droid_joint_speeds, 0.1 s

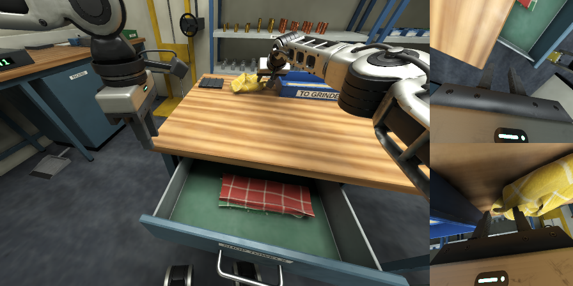R joints 98 14 -109 25 -87 48 23, 773 -262 886, 70 -8 -71, 12 99 0, 46. L joints 128 38 -108 114 120 -84 -19, 365 124 912, 0 0 -100, -100 -2 0, 31. Torso joints 237. Base. Head -3 43. Camera 123 -4 1115, 73 -4 -68, -5 -100 0

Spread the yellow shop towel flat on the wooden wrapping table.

[0.01, 0.03, -0.02, 0.06, -0.02, -0.01, 0.05, 0.58, 0.00, 0.00, 0.00, 0.00, 0.00, 0.00, 0.00, 0.72, 0.000, 0.000, 0.000, 0.00, 0.00, 0.00]
